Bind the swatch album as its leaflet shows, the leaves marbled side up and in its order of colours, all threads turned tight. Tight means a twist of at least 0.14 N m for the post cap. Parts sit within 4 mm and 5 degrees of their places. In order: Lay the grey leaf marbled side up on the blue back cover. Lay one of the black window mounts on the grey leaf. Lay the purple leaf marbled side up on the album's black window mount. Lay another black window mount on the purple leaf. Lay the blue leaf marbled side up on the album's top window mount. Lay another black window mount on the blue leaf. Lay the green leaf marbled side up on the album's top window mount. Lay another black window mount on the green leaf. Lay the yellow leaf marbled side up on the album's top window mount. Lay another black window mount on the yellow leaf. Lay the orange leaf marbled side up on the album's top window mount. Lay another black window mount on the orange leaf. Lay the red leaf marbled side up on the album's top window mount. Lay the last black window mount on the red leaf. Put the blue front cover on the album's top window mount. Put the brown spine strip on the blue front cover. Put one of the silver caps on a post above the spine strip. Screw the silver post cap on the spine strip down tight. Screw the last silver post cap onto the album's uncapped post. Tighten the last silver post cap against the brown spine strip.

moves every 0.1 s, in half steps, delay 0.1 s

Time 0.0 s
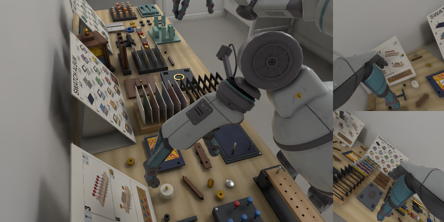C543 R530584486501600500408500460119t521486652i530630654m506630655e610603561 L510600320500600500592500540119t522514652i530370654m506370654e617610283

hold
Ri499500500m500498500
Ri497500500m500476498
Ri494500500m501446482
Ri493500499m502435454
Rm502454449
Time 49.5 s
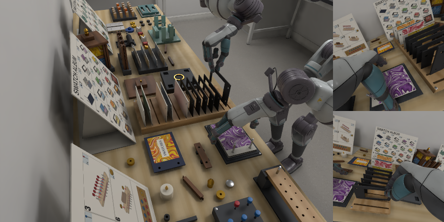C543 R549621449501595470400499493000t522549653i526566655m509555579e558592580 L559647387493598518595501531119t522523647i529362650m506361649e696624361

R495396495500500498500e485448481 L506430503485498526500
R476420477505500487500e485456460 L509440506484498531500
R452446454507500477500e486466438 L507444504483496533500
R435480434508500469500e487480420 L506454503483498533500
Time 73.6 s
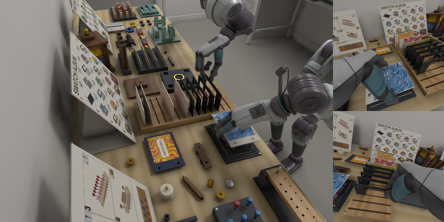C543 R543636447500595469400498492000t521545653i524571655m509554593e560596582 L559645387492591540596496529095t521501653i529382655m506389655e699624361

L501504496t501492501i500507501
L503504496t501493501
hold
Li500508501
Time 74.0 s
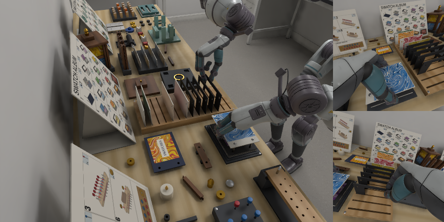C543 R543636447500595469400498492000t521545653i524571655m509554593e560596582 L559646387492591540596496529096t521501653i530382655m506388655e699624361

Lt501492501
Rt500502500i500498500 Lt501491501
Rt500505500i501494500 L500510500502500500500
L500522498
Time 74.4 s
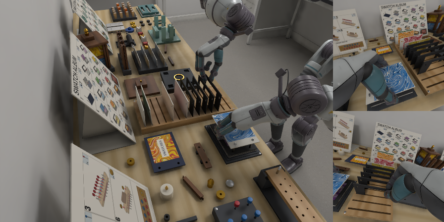C543 R543636447500595469400498492000t522546653i524570655m509554593e560596582 L559646387492591540596496529096t521502653i530382655m506388655e700624361

Rt500505500 L500524498504500501500
Rt500504499i500494498 L500516500
Rt501510496i502488495m500500497
Rt502517493i503481492m500499496 L502510502
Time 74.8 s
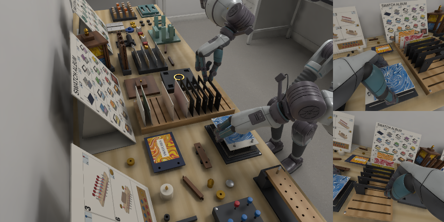C543 R543636447500595469400497492000t521548653i525566655m509554592e560596582 L559649386491590542596496529096t521501653i530382655m506389654e701626361

Rt502518493m500500496 Lt501493501i499507501
Ri503482493m500500496
Rm500500496 Li499506501
Rm500500496 Li500507501
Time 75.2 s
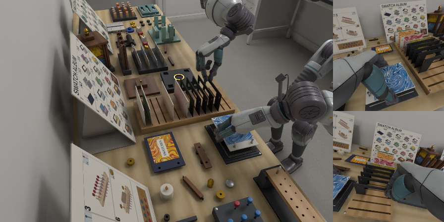C543 R543636447500595469400498492000t521549653i525566655m509554587e560596582 L559649386490590541596497529096t522502653i530382655m506389654e701626361

Rm500500496
R498502498
Rm500500496
hold
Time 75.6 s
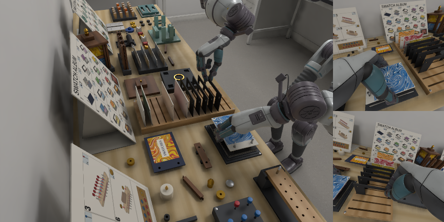C543 R543636447500595469400497492000t521549653i525566655m509554582e560597582 L559649386490590541596497529096t522502653i530382655m506389654e701626361

R498500500
Rm500502498
Lt500496500i500504500
Lt501500500i500501500
Lt500501500i500499500m500499500
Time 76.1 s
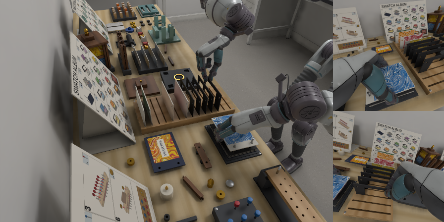C543 R543636447500595469400498492000t521549653i525566655m509556578e560597582 L559649386490590541596497529096t522502653i530381654m506389654e701626361

hold
Lt500501500i500499500m500498500
Li500499500m500497500
Lt500505500i500495500m500493501
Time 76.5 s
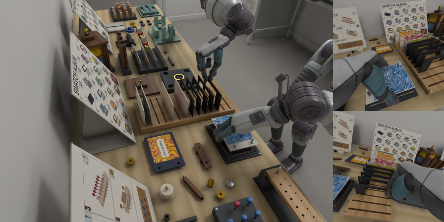C543 R543636447500595469400497492000t521549653i525566655m509556578e560597582 L559649386490590541596497529099t522504653i530380654m507388653e701626361

Lt500508500i500496501m499485501
Lt500510498i500491499m499477501
L498508500t500510496i500491496m499476498
Lt500511495i500487494m500488496
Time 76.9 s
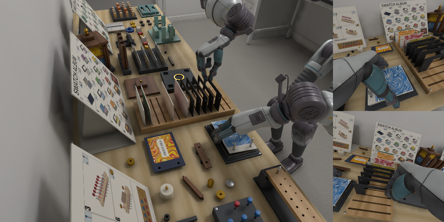C543 R543636447500595469400498492000t521549653i525566655m509556578e560597582 L559651387491590542596496529119t522513652i530371654m506369654e701626362

Lt500510494i500491494m500495495
Lt500505497i500492495
Lt500501499
hold
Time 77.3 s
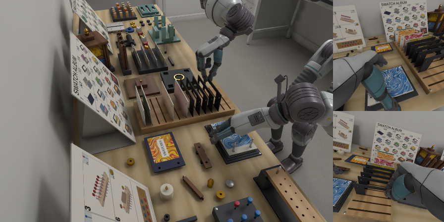C543 R543636447500595469400498492000t521549653i525566655m509556578e560597582 L559650387492590542596495529119t522523647i530361648m506361649e701626362

hold
hold
hold
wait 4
R500486500 L500484500
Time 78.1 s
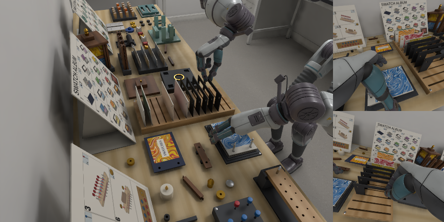C543 R543636447500595469400498492000t521549653i525566655m509556578e560597582 L559650387492590542596495529119t522523647i530361648m506361649e701626362

R498462500500500498500 L500458500
R496436497 L502438502493498507500
R496418499501500496500e488458487 L505436505484496517500
R498402500t503517493e486448487 L507442504479494526500
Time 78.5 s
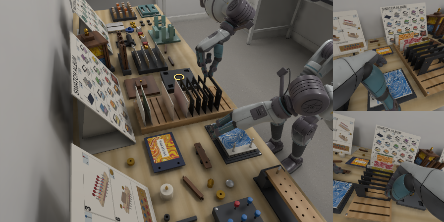C543 R542626447501595469400499492000t521549653i525566655m509556578e558591580 L559641387488591538595500530119t522523647i530361648m506360649e702623360

R500392500e487444485 L507450504478494528500
R490406488503500494500e486448469 L505458505478494528500
R470432466505502483500 L503458505478494528500
R454466446507502473500 L503460505478492528500
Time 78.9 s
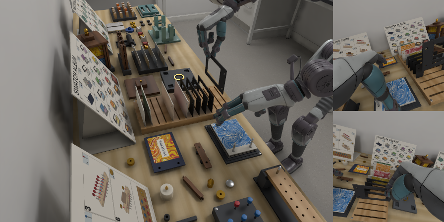C543 R541605445505595471400503492000t521549652i525566655m509556578e555581574 L560630387467592522591525532119t522523647i530361648m506360649e709624359

R442492434510502467500 L502462502478492528500
R439510429511502465500e494488405 L504462503476494528500
R439512427509502465500e499486402 L504460503476494528500
R440512429509502465500e504486395 L505460505478492528500
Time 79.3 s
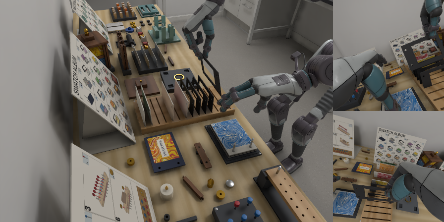C543 R530604431529593478404529495000t521549652i525566655m509556578e554577553 L560620387447585504582549530119t522523647i530361648m506360649e714628361

R441512427509502467500e511484384 L503464505479492526500
R460512423507502473500e517484383 L501466504477494526500
R501514413503502482500e521490394 L497468506476494528500
R536512409502502492500e522492409 L484480509479494526500
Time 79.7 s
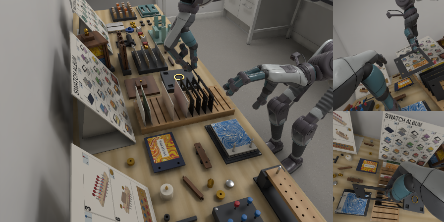C543 R521606415552584483415552498000t521549652i525566655m509556578e557574527 L560611387432572487568569524119t522523647i530361648m506360649e716636367

R553508419502502498500e522496429 L463500513481494525500
R549506438e517500452 L453516513486496520500
R534506460 L459522512492496511500
R519502477 L474516507495498505500
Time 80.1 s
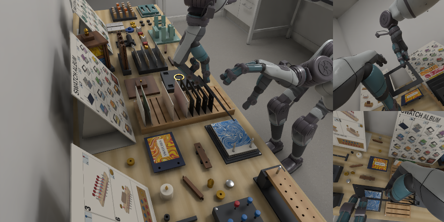C543 R532608398554583484416554499000t521549652i525566655m509556578e561573515 L551611389422558476555582517119t522523647i530361648m506360649e709648377

R508500491 L489508504
hold
R502498498498500500500t504517494
R500502500
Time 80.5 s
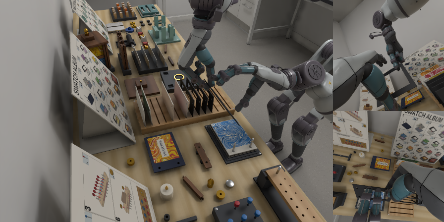C543 R533607397553583483416554499000t521549652i525566655m509556578e562574514 L550612389422557475554582516119t522523647i530361648m506360649e708649379

hold
hold
L483512495500500498500t500496502i500503502m500503502e488498500
L467522490501498496500t500493504i500507504m500506504e475498501
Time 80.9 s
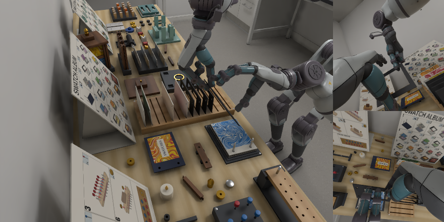C543 R533608397554583483416554499000t522549652i525566655m509556578e561574514 L549612389422557475555582516119t522523647i530361648m506361649e707649379

L469520490t500490505i500509505m500509505
L483512495502500498500t500489505i500510505m500510504
L494504497t500490503i500511503m500511502
L500498500500500500500t500491501i500511501m500511500
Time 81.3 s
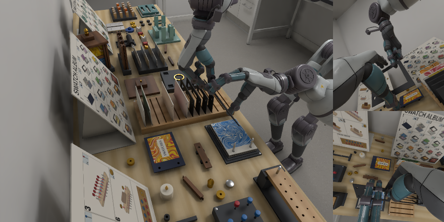C543 R533608397554583483416554499000t522549652i525566655m509556578e561574514 L544616387423559475556581517119t522512652i530372654m506372654e704649379

Lt500491500i500509500m500511500
Lt500496501i500504500m500504500
Lt500504500i500501500
L500500500t500497502i500504501m500501500
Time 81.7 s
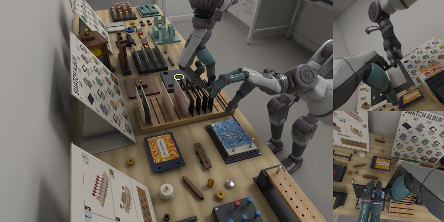C543 R533608397553583483416554499000t522549652i525566655m509556578e561574514 L544616387423559475556581517103t521506653i530382655m506382655e704649379

Lt500488503i500509501m500504500
Lt500480503i500513501m500507500
Lm500507500
Lt501483502
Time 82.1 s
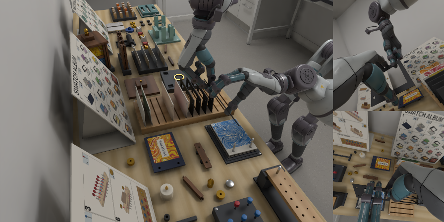C543 R533608397553583483416554499000t522549652i525566655m509556578e561574514 L544616387423559475556581517100t521504654i530384655m506383655e704649379

Rt503513496i502487496 Li499512501
Rt501505499i501496499
Rt500500499i500501500
Rt500500499
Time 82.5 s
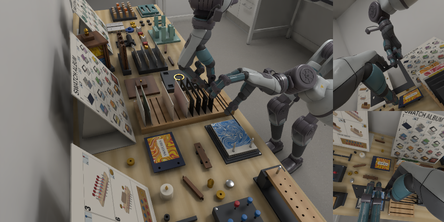C543 R533608397553583483416554499000t521547653i525567655m509556578e561574514 L544616387423559475556581517099t521504654i530384655m506384655e704649379

Rt501499500
Ri500501499
Rt501499500i500502499
Rt500499500
hold
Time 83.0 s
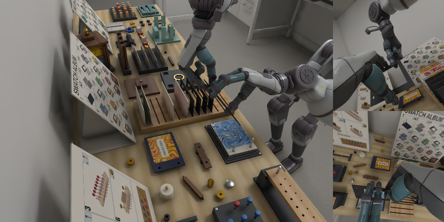C543 R533608397554583483416554499000t522546653i525569654m509556578e561574514 L544616387423559475556581517099t521504654i530384655m506385655e704649379

hold
R498496502t500501500 L502504498
R482482507500500502500 L513516496501500496500
R462470515499500506500 L524528494504500491500
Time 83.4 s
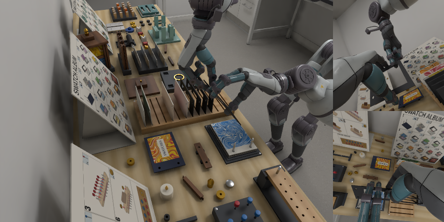C543 R533607397553583483416554499000t522546653i525570654m509556578e561573515 L544617387423559475556581517099t521504654i530384655m506385655e705649379

R437488528497500514500i500501501m500500502 L523526496508502481500
R421514541494498521500t500499500 L516520499512502472500
R411530548493498525500m500499508e482512562 L511516498512502468500
R411532550493500527500i500501500m500500507e482512562 L510518500515502466500
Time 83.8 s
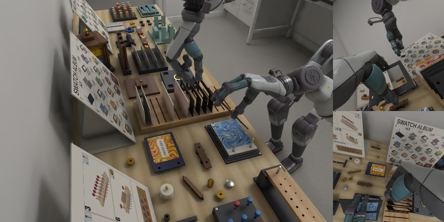C543 R518606404544588481410544496000t522546653i525571655m509556580e559573523 L549623387433572480568570522099t521504654i530384655m506386655e707641371

R413532548493500527500m500500507e486518562 L513516498515502466500
R413530546491498527500m500500506e488524561 L513516496513502466500
R413530546491498527500m500499506e489522555 L511516498513502466500
R413532546493500527500e492520553 L511516498515500466500
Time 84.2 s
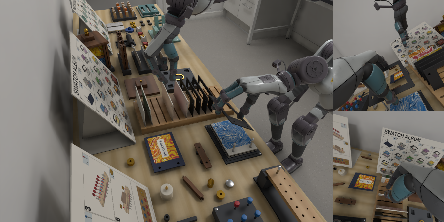C543 R497613414526594477403525493000t522545653i525572655m509555590e556577535 L553627387453587489583548527099t521504654i530384655m506386655e702631364

R413534546493500527500e494522550 L511516498515502466500
R416536545491500525500e497526548 L511518498513502466500
R427540539491500523500 L511516498513502466500
R445550532495500517500 L510520500514502468500
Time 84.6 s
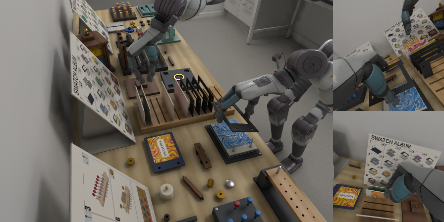C543 R478620424508596472401506492000t522545653i525572655m509554593e555581544 L556632387476597499593523530098t521504654i530384655m506386655e695625362

R471544515496500511500 L509522498512500472500
R489530504 L507528497509500475500
R500518500 L504528499505502485500
L502524498
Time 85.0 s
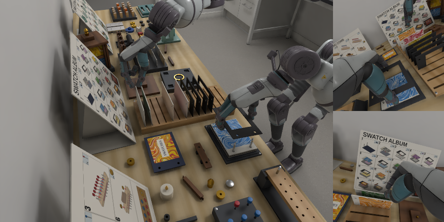C543 R472629427502595470400500492000t522545653i525572655m509554593e555586546 L558638387496600507595502530098t521504654i530384655m506386655e690623362

L500514500500500500500
L500506500
hold
hold
